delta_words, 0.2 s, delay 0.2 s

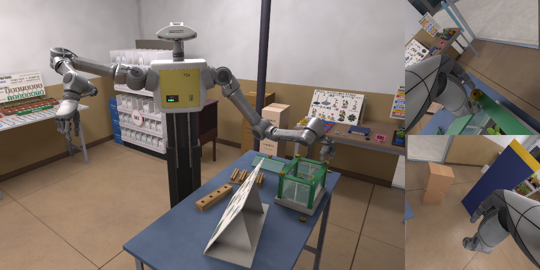R -547 410 1050, 0 100 0, -12 0 -99, 21, tips 14 24 134, 17 77 136, 7 47 80, -11 43 71. L 635 663 1271, 1 100 0, -87 1 -50, 18, tips 15 -27 134, 16 -75 136, 7 -46 80, -11 -43 71. Base. Camera 851, -1 37 93, 100 2 0

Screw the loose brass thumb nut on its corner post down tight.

R down 1 near 1 tipaway 0 close 1t500500500i500500500m500500500r500500500 L down 4 away 1 cw 1 close 7t501495500i500506500m500500500r500500500 B500500500
